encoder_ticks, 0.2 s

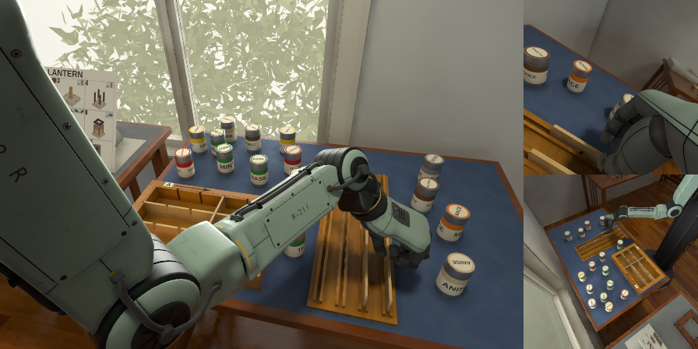R joints 21 2 89 -30 -67 66, 522 -252 72, 13 2 -99, 20 -98 0, 15, tips 20 39 149, 31 73 150, 8 73 150, -14 48 80. Torso joints 819. Base. Camera 18 -219 622, 71 36 -61, 43 -90 -3
2286,2075,3056,1710,1290,2804,15,20,39,149,31,73,150,8,73,150,-14,48,80,819,0,0,2048

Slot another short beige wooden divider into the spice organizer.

2286,2077,3024,1703,1317,2820,15,20,38,149,30,73,150,8,73,150,-14,48,79,819,0,0,2048
